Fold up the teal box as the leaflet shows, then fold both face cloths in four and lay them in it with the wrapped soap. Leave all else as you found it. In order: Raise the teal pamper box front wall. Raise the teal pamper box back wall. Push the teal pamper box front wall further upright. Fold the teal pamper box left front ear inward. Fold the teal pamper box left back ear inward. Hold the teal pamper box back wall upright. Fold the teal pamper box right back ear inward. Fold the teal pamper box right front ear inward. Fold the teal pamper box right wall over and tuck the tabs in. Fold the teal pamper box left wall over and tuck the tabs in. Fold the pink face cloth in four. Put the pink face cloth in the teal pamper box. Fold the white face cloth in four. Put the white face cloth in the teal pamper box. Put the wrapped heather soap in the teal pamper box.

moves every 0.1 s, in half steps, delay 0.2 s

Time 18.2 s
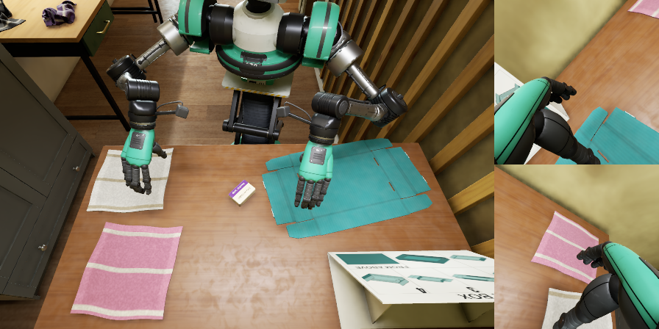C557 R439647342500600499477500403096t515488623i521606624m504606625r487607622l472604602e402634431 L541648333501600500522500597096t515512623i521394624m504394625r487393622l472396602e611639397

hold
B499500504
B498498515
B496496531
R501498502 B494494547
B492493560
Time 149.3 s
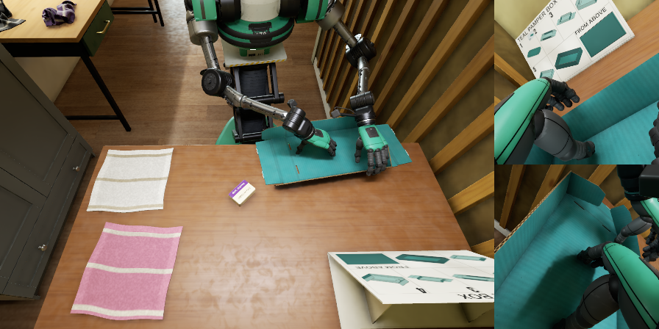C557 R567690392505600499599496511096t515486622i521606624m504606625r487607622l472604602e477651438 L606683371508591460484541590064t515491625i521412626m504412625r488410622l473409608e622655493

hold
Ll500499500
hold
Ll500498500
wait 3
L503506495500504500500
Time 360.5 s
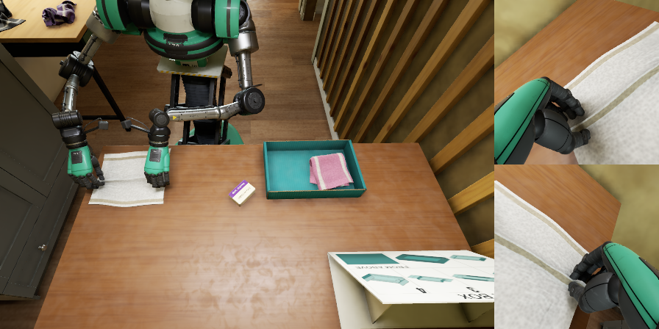C557 R375689359508600498512497401001t517544621i521560624m504562624r487557622l473560610e336654462 L425690361491600498506503600020t516473624i521440625m504437625r487436622l473433609e505662427

Lt500496500i500506500m500504500r500505500l500506500
Ri494480491 Lt500496500m499504501r500506500l500506500
Rt501531481i494479491l500499500 Lt500495500i500506500m499504501r500506500l500506500
Rr500499500 Lt500495500i500506499m500504501r500506500l500506500
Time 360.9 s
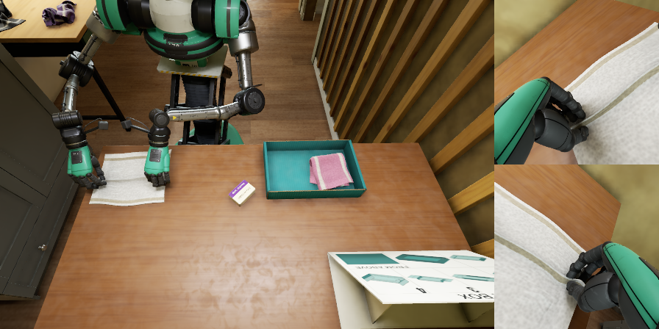C557 R375689359508600498512497401001t520544621i526559624m504561624r488556621l473558610e336654462 L425690361491600498506503600010t515469624i521445626m505442625r487442622l472440609e505662427

Rt505530482 Lt500494500i500506498m500505500r500506500l500506500
Ri503477491 Lm500506500r500505499l500506500
Rm501489496 Lt500497499i500502499m500506500
Rt505531481l500499500 Lt500491497i499505498m500502499
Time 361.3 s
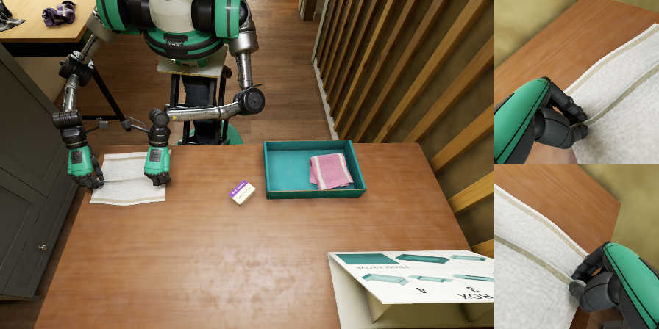C557 R375689359509600498512497401000t515545621i517560624m504560624r488555621l473558610e336654462 L425689361491600497506503600005t515467625i521449626m504446626r487449622l472446610e505662427

Ri501477490m500488496r500499500 Lt502473490i498514494m501506496
Rt504532481 L501510502t504458480i497521489m501509494
Lt506451473i496525486m501512493
R498510501 Lm501511494
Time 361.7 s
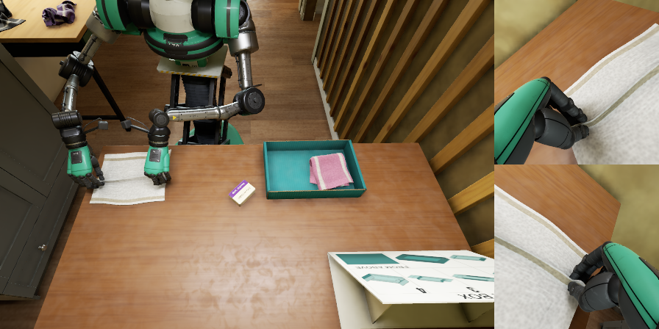C557 R375689359509600497512497401000t516544621i519559625m504560624r488555621l473557610e336654462 L425690361491600497506503600002t516468625i521451625m504449625r487452621l472451610e505662427

Rt506532480i503476490l499499500
hold
hold
Rm501489495
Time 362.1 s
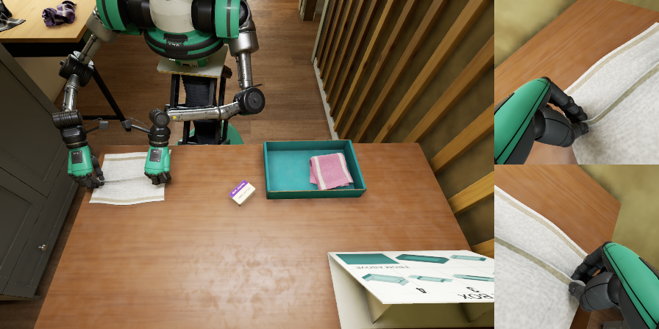C557 R375689359509600498512497401000t515544621i517560625m503559624r488554621l473556610e336654462 L425690361491600498506503600000t516464625i522449626m508450625r487452621l472451610e505662427

R498508501t504533480r500499500 L500506500
R498496501 L500494500502500499500
R498482501504500501500 L500480500
R499472498i500475489m501489496l500499500 L500470500502498499500
R501466497504500499500 L500466500502498499500
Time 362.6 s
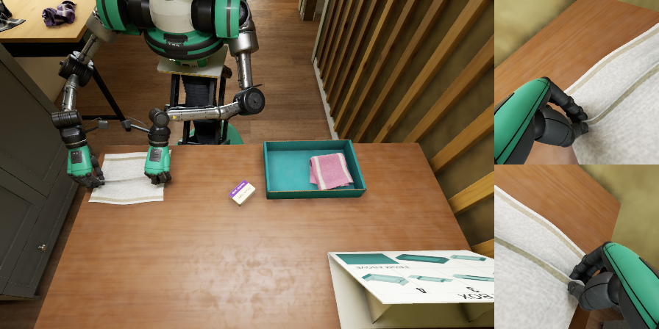C557 R375688359508600498512497401000t517545622i520560625m503558624r488553621l472556610e336654462 L425689361491600498506502600000t517464625i522449626m508450625r487452621l472451610e505662427

R502466499t504533479 L500466500
R499466498t504534479i499474488m502490495r500499500l500499500 L499466498502500499500
R499464498 L499464498
R499462496 L499460496
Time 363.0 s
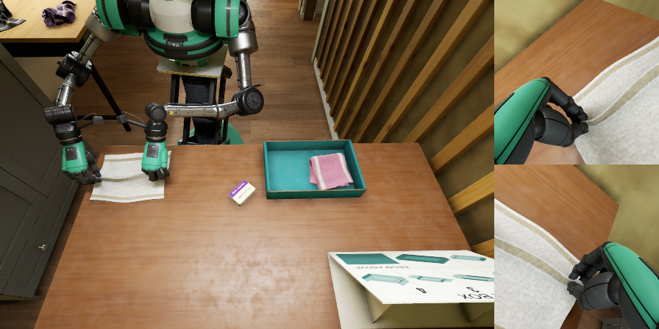C557 R375683359509600501511500401000t518545622i520560626m503556624r488553621l472555610e336652459 L425683361491600499505501600000t517464625i522449626m508450625r487452621l472451610e503660425

R501458496 L501458496
R503456495 L503456495
R505454490 L504456492498500501500
R506454486498500501500 L506454487
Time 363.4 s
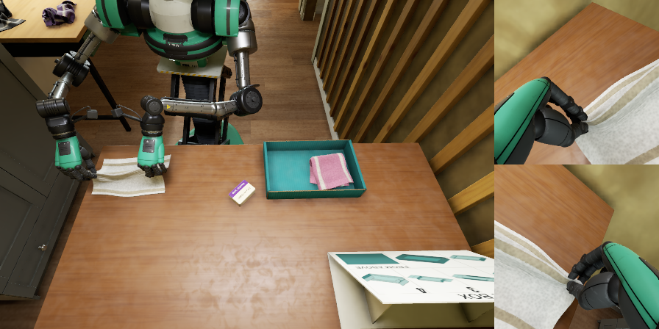C557 R375674358509600501512500401000t519545622i522560626m505556624r488552621l472554610e335650457 L425674360492600500505501600000t517464625i522449626m508450625r487452621l472451610e502657423

R510454480 L510454478
R515456474498500501500 L514454472498502501500
R520456471 L517456469
R521458468498502501500 L523458466e509472482
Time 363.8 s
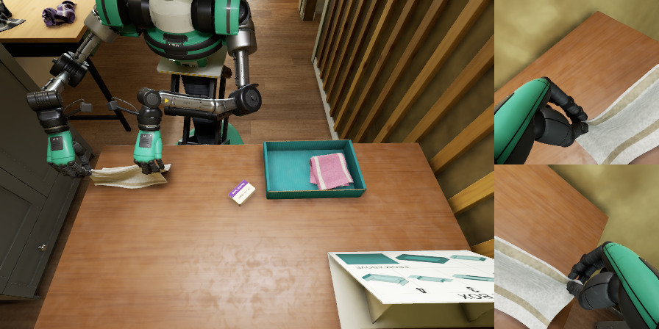C557 R376665355509600500512499401000t519545622i522560626m505556624r488552621l472554610e337647453 L427665357491600499505502600000t517464625i522449626m508450625r487452621l472451610e501654420

R526464464 L526466462497500499500
R530472461496502499500 L531472459
R535482457 L537482457496502501500
R539488456496500499500 L540488454
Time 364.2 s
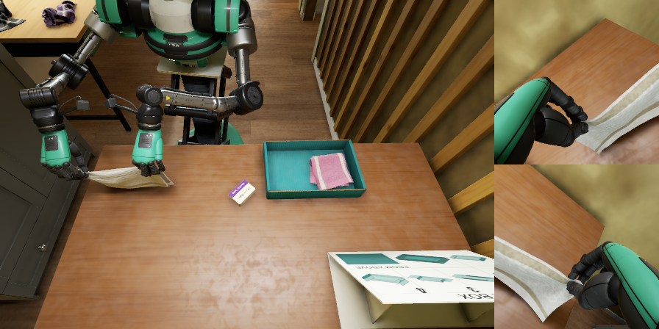C557 R380658349509600499511498401000t519545622i522560626m505556625r488552621l472554610e342643445 L431658351491600498506503600000t517464625i522449626m508450625r487452621l472451610e502649416

R542492455496500501500 L540494456
R540494456 L540492454496500499500
R537494457496502499500 L538494454
R535496457 L535496457496500501500
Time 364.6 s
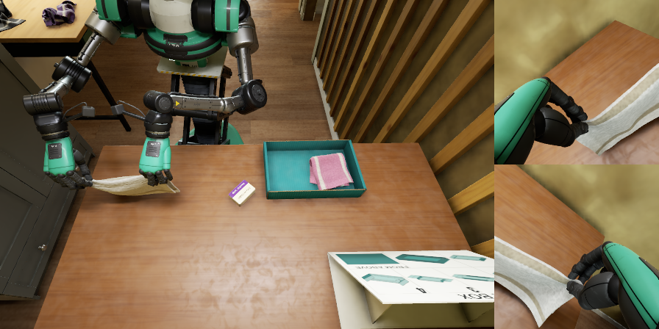C557 R389655339509600497510496401000t519545622i522560626m505556625r488552621l472554610e349640438 L439655340491600496507504600000t517464625i522449626m508450625r487452621l472451610e505646415

R531498459496500499500 L533498458
R528498457 L530500457496500501500
R525502459496500501500 L526502458
R523502461 L523504461
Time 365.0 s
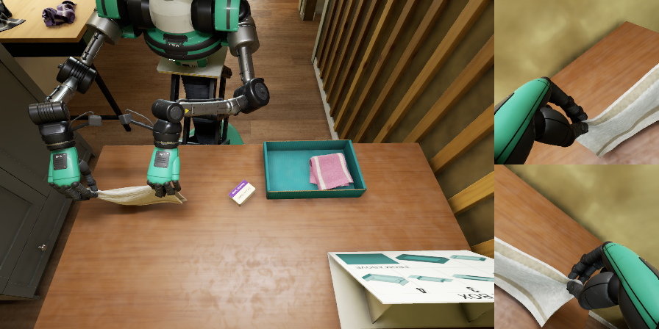C557 R396654330510599495510494401000t519545622i522560626m505556625r488552621l472554610e358637432 L446655331491599494507506600000t517464625i522449626m508450625r487452621l472451610e507644415

R520504464 L520504464497500499500
R519504467497500499500 L519504467
R517502469 L517502469
R516502472496500501500 L516502472498500501500
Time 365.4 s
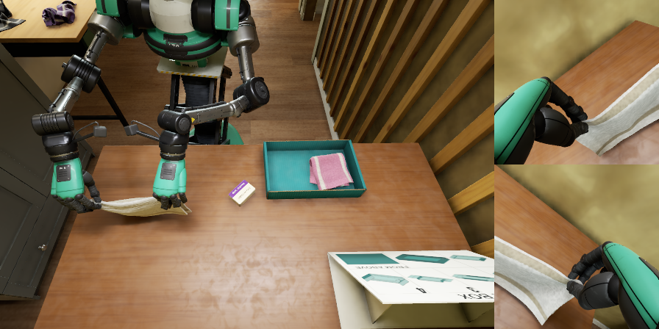C557 R401655322509599494510493401000t519545622i522560626m505556625r488552621l472554610e366632427 L451656323491599493507508599000t517464625i522449626m508450625r487452621l472451610e507642414

R516500472 L517502474496500501500
R515502474 L515502476
R513500475497502499500 L515502476
R512500477 L512502477
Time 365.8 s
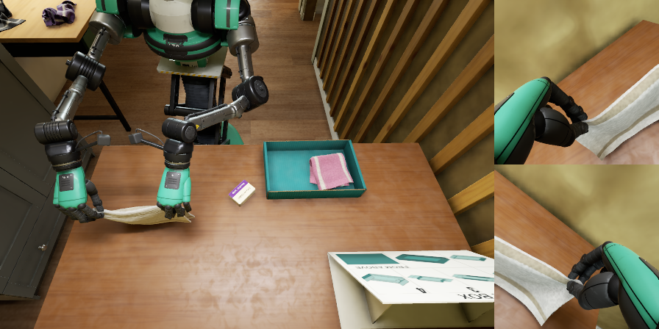C557 R404656316509599493510492401000t519545622i522560626m505556625r488552621l472554610e374627424 L455656317491599491507509599000t517464625i522449626m508450625r487452621l472451610e506640413

R508500485 L508500487
hold
hold
R499498503
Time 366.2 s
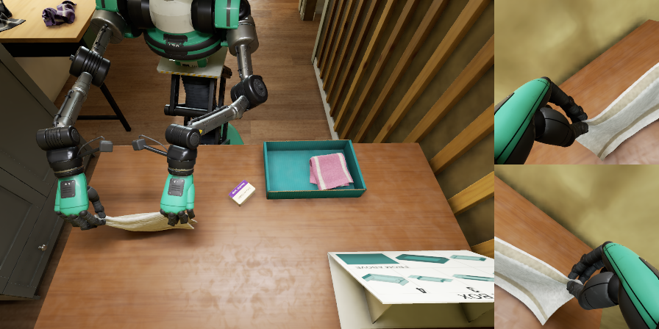C557 R406656313510599492510491401000t519545622i522560626m505556625r488552621l472554610e381622423 L457656314491599491507510599000t517464625i522449626m508450625r487452621l472451610e505638412

L498500501
hold
hold
hold
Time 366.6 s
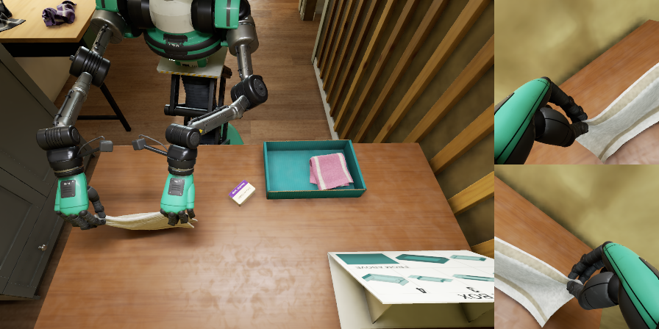C557 R406656313510599492509491401000t519545622i522560626m505556625r488552621l472554610e381622423 L457657314491599491507510599000t517464625i522449626m508450625r487452621l472451610e505638412

hold
hold
hold
hold
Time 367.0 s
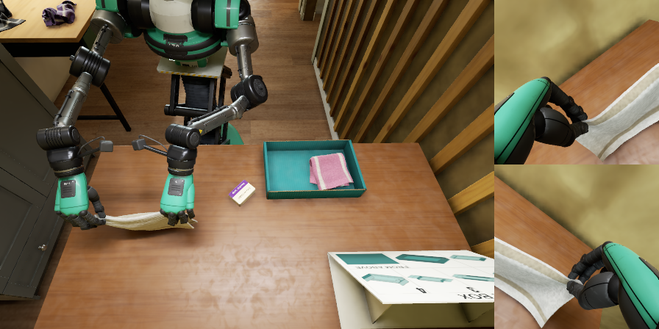C557 R406656313510599492509491401000t519545622i522560626m505556625r488552621l472554610e381622423 L457657314491599491507510599000t517464625i522449626m508450625r487452621l472451610e505638412

hold
hold
hold
hold
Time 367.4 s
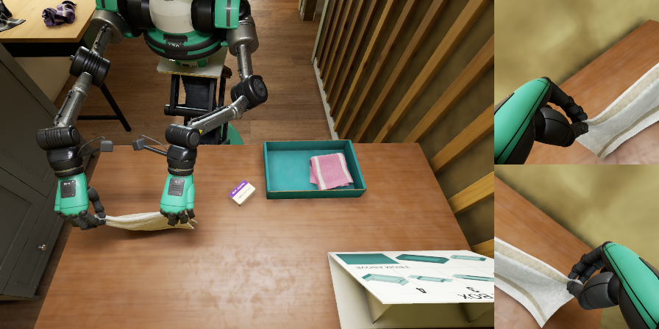C557 R406656313510599492509491401000t519545622i522560626m505556625r488552621l472554610e380622423 L457657314491599491507510599000t517464625i522449626m508450625r487452621l472451610e505638412

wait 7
R500500500496498499500 L503500501496500499500
R501502502489498499500 L503502501490500501500
R501504504487500500500 L501502502488500502500
R502504506487500498500 L501502502488500502500
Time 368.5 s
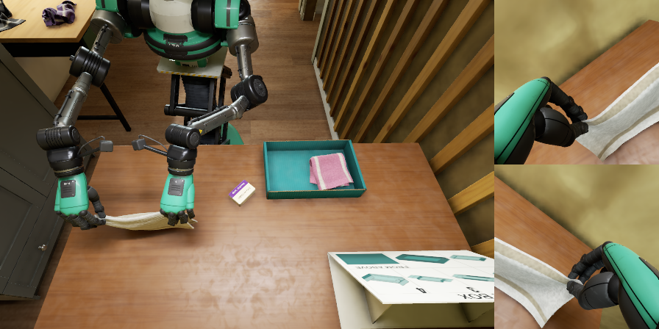C557 R406656313510599491510490401000t519545622i522560626m505556625r488552621l472554610e380623423 L457657314491599490507511599000t517464625i522449626m508450625r487452621l472451610e505639412

R503502503487500498500 L501502504487500500500
R501504504487500498500 L503504503485500500500
R504502505485500499500e471526514 L501504504484500501500
R502504508483498499500 L504504505484500503500
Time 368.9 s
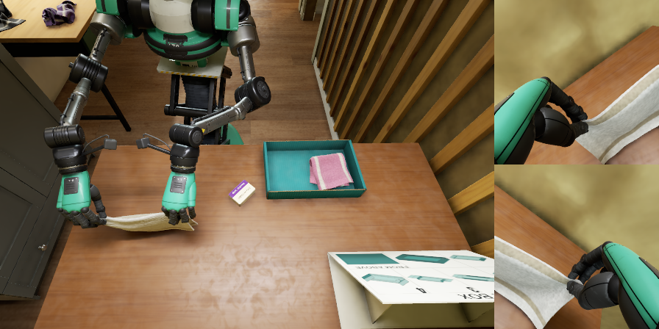C557 R406657313510598481510480402000t519545622i522560626m505557625r488552621l472554610e374630425 L457657314490598481507519598000t517464625i522448626m508450625r487452621l472451610e508642414

R501506510482498497500 L501506510482500502500e527520519
R500508515482498497500 L502506514482500502500
R503508522484500497500 L502508520484500501500
R503508530485500499500 L501508529486500502500
